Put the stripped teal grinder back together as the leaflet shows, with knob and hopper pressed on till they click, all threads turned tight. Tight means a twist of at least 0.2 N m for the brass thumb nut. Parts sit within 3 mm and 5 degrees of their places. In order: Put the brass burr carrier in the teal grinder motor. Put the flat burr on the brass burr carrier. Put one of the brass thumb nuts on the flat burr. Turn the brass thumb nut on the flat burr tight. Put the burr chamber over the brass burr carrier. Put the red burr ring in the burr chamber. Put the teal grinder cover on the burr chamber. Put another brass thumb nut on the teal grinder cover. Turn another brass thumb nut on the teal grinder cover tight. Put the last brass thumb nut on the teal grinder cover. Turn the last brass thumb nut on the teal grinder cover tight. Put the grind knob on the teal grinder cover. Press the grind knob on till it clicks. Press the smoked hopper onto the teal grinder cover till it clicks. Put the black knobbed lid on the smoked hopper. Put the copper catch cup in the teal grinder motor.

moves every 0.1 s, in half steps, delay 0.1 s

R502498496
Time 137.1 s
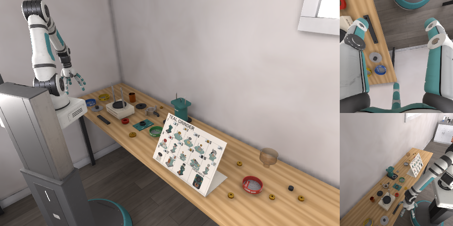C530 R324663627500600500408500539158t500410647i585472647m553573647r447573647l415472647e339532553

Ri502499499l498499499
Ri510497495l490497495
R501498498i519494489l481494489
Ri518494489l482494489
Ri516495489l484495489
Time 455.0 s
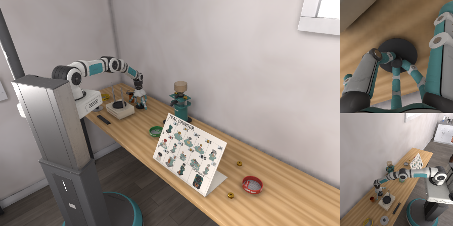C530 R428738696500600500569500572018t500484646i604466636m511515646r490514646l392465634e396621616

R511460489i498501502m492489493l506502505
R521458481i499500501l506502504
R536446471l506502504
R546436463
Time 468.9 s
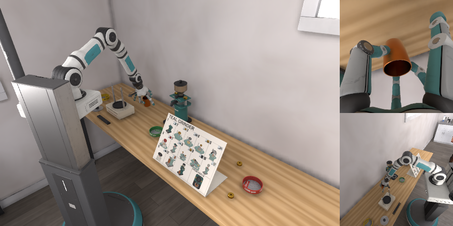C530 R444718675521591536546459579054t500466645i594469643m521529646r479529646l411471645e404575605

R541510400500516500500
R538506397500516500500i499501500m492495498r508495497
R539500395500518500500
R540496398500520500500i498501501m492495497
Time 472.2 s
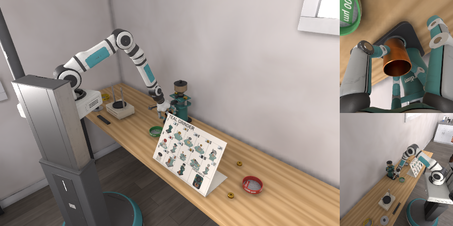C530 R489723619532592523574460554054t500466646i589471645m520529646r479529646l411471645e431574579

R509502504
R507502505
R502502501
R500504500
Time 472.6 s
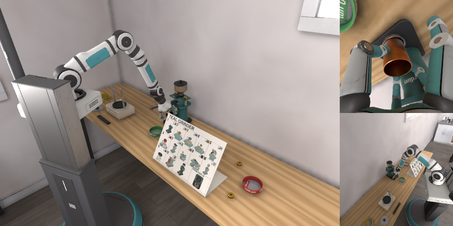C530 R491724620532592523574460554054t500466646i589471645m521529646r480529646l411471645e431576579

R500506500
R498506499
hold
hold
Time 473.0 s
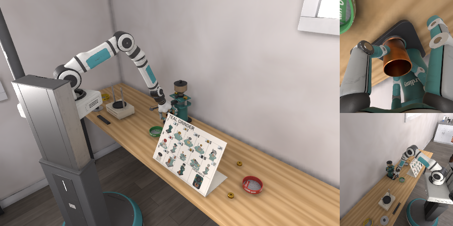C530 R491725620532592523574460554054t500466646i589471645m521529646r480529646l411471645e432577579

Rt500506498m493495497r507495498
Rt500503499m497498499r503498499
Rt500499500m500501500r500501500
hold
Rt500499500m500501500r500501500
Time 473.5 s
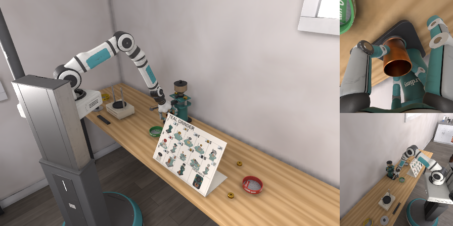C530 R491725620532592523574460554058t500464646i589471645m522531646r478531646l411471645e432577579

Rt500499500m500501500
Rt500498500m501502500r499502500
Rt500493500i506498497m504505500r496505500l494498497
Rt500493500i512496493r496505500l487496493
Ri513496492l487496492
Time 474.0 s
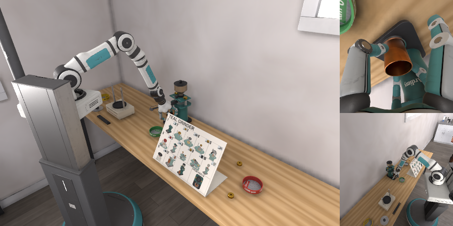C530 R491725620532592523574460554069t500458646i595469642m525535646r475535646l406469642e432577579

Rt500497500i513496491r498502500l487496491
R494494500503500499500i510497493l489497492
R492486499507500494500i507497495
R492482492509500489500i505498496l494498496
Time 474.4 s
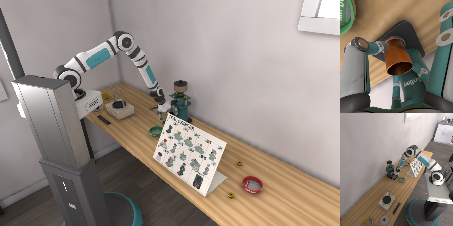C530 R490724620533591526574458553074t500456646i608465633m526536646r473537646l392465633e431576579

R482482482511500483500i504498496l496499497
R468484474513500479500i503499497
R447486465508500486500r500499500l499500499
R435486463
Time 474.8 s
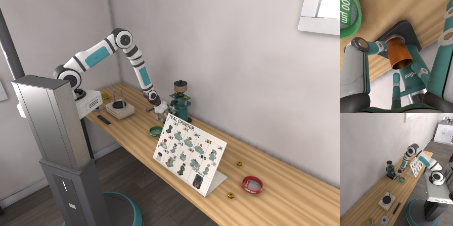C530 R485721616543584532568446550074t500455646i612463630m526536646r473537646l387464629e430573578

R432484472
R434476486l498499498
R438468505l497499497
R444464516
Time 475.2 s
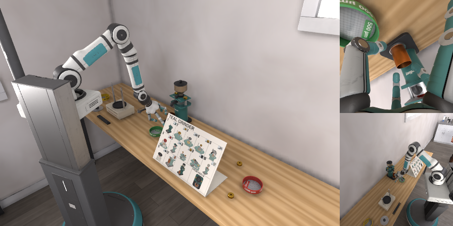C530 R471717612544584532568446549073t500455646i612463629m526536646r473536646l389464631e426566578

R458468517
R472476515
R486486507
hold
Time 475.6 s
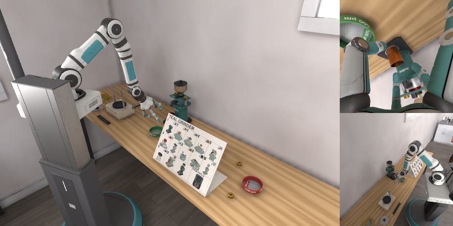C530 R463711615544584532568446549073t500455646i612463629m526536646r473536646l389464631e419560581

hold
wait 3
R501500498
hold
hold
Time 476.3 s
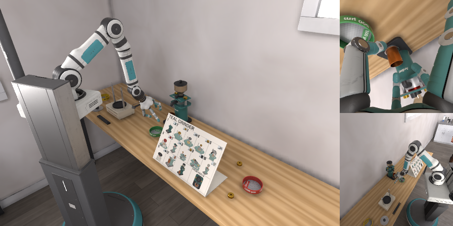C530 R463711615544584532568446550073t500455646i612463629m526536646r473536646l389464631e419559581

hold
hold
hold
hold
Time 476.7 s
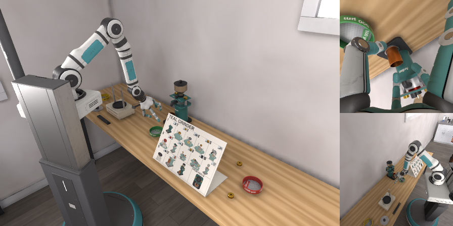C530 R463711615544584532568446550073t500455646i612463629m526536646r473536646l389464631e419559581

hold
hold
hold
hold
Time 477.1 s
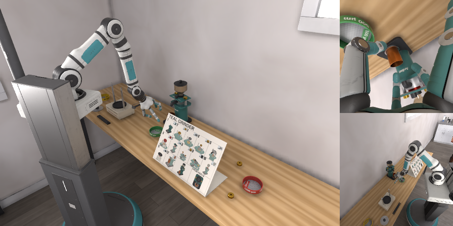C530 R463711615544584532568446550073t500455646i612463629m526536646r473536646l389464631e419559581

done
